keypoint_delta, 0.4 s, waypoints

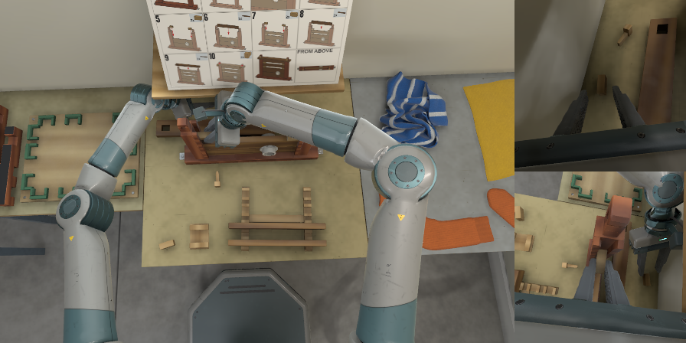R -132 903 314, -43 90 4, -3 -6 100, 17. L -160 1055 502, 52 76 38, 37 20 -91, 49. Base. Camera 1110, 0 97 23, 100 0 0

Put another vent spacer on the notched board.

R497537499500498517501500484 L500500500 B500500500
